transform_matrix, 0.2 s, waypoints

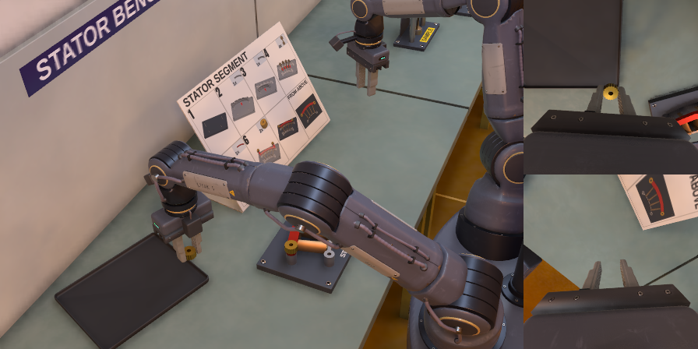R 442 -358 151, 0 0 -100, 83 -56 0, 34. L 593 254 87, 0 0 -100, -43 -90 0, 26. Base. Camera -8 985 1039, 38 -67 -64, -89 -45 -6
right matrix: 0.564 0.825 -0.001 0.442 0.825 -0.564 -0.001 -0.358 -0.002 0.000 -1.000 0.151; gripper: 0.034
left matrix: 0.905 -0.425 0.000 0.593 -0.425 -0.905 0.005 0.254 -0.002 -0.004 -1.000 0.087; gripper: 0.026
base: 0.000 0.000 0.000

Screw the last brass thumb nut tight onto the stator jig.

right matrix: 0.559 0.829 0.001 0.442 0.829 -0.559 0.004 -0.358 0.004 -0.001 -1.000 0.150
left matrix: 0.998 0.061 -0.002 0.544 0.061 -0.998 -0.001 0.174 -0.002 0.001 -1.000 0.107; gripper: 0.000
